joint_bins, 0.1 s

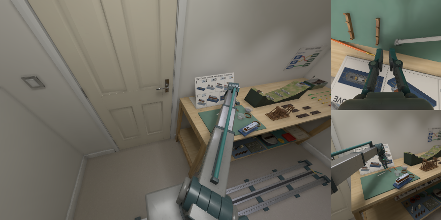R joints 44 92 175 172 -7 -80 -51, 647 -608 54, 6 -23 -97, -13 96 -23, 12. Torso joints 603. Base. Camera 35 150 756, 69 -18 -70, -25 -97 0

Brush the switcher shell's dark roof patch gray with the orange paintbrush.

130 128 135 135 131 124 92 33 128 128 128 128
